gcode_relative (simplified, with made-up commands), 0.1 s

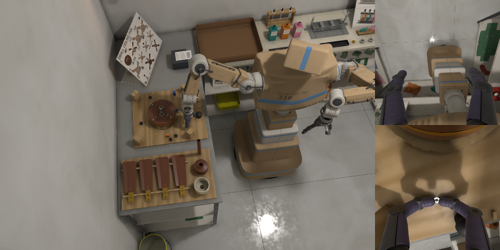R 51 -621 12, 0 0 -100, -92 39 0, 5, tips 0 -13 130, 0 9 131. L 282 92 152, 0 0 -100, 0 -100 0, 126, tips 0 75 146, 0 -74 147. Base. Camera 967 -623 1754, -46 -1 -89, 11 99 -7

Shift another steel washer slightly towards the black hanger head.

T1 G91 G1 X-0.1 Y0.8 Z1.6 A0.0 B0.0 C0.0 S13.6
T1 M100 (thumb) 0.0 -3.2 0.0
T1 M100 (index) 0.0 2.9 0.1
